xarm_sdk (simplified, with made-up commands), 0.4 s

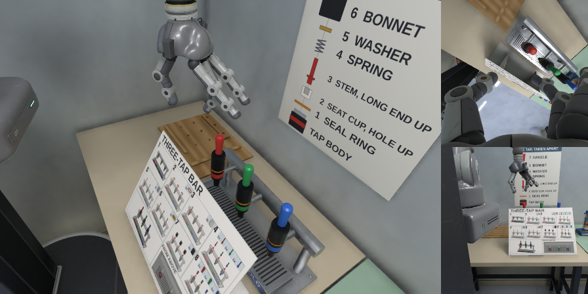R 551 -55 389, 6 -4 -100, 79 -61 7, 69, tips 0 -47 176, 30 124 157, 0 45 178, -30 124 157. Camera 473 -584 703, 22 73 -65, 97 -24 6
arm.set_servo_cartesian([550.9, -54.9, 389.4, 176.0, -0.2, 52.4])
arm.set_gripper_position(386)
arm.move_thumb(0.0, -47.3, 175.5)
arm.move_index(30.3, 124.5, 156.6)
arm.move_middle(0.0, 45.2, 177.8)
arm.move_ring(-30.3, 124.4, 157.3)

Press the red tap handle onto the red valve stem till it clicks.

arm.set_servo_cartesian([527.7, -51.9, 407.5, 176.5, 0.2, 52.5])
arm.set_gripper_position(393)
arm.move_thumb(0.0, -47.9, 175.4)
arm.move_index(30.3, 123.8, 157.4)
arm.move_middle(0.0, 45.4, 177.7)
arm.move_ring(-30.3, 124.7, 157.4)
